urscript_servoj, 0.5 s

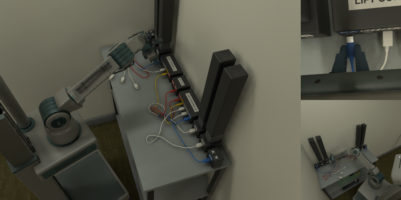R joints 8 61 45 77 -73 52 79, 737 158 41, 39 -13 -91, -32 -95 0, 14. Torso joints 545. Base. Camera -1 -788 1168, 37 50 -78, 81 -59 0
servoj([0.1323, 1.0698, 0.7890, 1.3409, -1.2738, 0.9138, 1.3745])
rq_move(223)
set_torso([0.545])
set_base([0.000, 0.000, 0.0000])

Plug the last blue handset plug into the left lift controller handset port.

servoj([0.1272, 1.0897, 0.7852, 1.3011, -1.2688, 0.9163, 1.3478])
rq_move(255)
set_base([0.000, 0.000, -0.0001])
